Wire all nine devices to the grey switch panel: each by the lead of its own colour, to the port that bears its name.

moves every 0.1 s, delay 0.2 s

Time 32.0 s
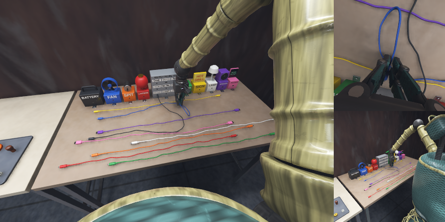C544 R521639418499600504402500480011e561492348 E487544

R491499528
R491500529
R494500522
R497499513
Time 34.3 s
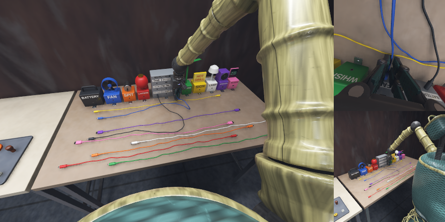C545 R517639433497599512402500481011e557497352 E487544

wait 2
R500500500500500500535
R500499499
hold
R499499499
R499497498
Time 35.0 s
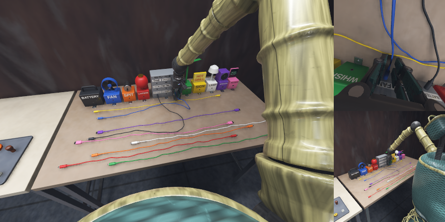C545 R517639433497599512402500480034e557497352 E487544

R501489492
R503482484500499500500
R505480475500494500500
R505483468499488500500
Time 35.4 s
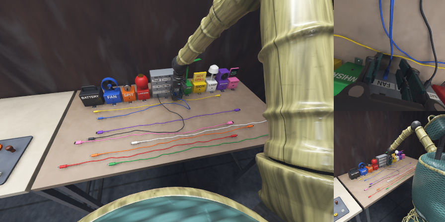C545 R517638432497599512402500481046e558494350 E487544

R503488464499485499500
R500492463499483499500
R492495464499482499500
R486497465498482500500e513494492
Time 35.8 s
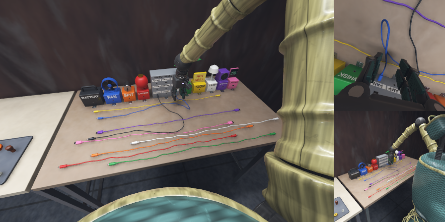C545 R519630419496599511406500466046e564486342 E487544

R482499466498482500500e510497495
R480500468498482499500e504497496
R477501469499482499500e499498498
R475502470499482499500
